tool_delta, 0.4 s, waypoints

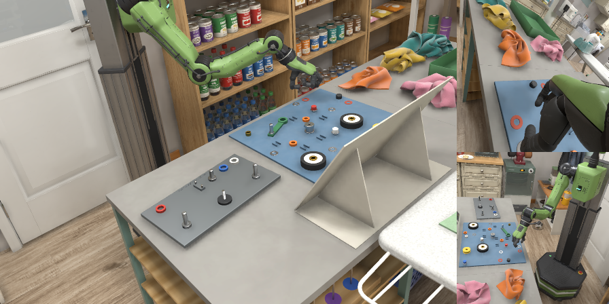R 201 706 1464, -1 100 0, 99 1 -14, 23, tips 16 20 106, 17 73 108, 6 43 74, -10 40 66. Base. Camera 760, -6 54 84, 99 12 0

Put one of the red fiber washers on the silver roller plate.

R506503553499500499501t500500500i499500500m500500500r500500501 B500500500
